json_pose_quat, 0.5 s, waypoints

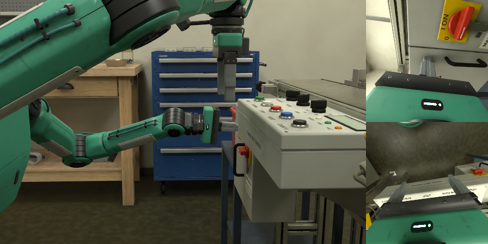R 587 100 908, 0 0 -100, 0 100 0, 110. L 686 473 753, 100 1 -9, -9 6 -99, 0. Camera 475 -738 1005, 2 98 -19, 100 -3 0
{"right": {"position": [0.587, 0.100, 0.908], "rotation": [0.001, 0.000, -1.000, 0.001], "gripper": 0.110}, "left": {"position": [0.686, 0.473, 0.753], "rotation": [0.494, -0.506, 0.536, -0.461], "gripper": 0.000}}

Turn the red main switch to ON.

{"right": {"position": [0.587, 0.099, 0.908], "rotation": [0.000, 0.000, -1.000, 0.001]}, "left": {"position": [0.662, 0.467, 0.751], "rotation": [0.488, -0.512, 0.537, -0.460], "gripper": 0.019}}
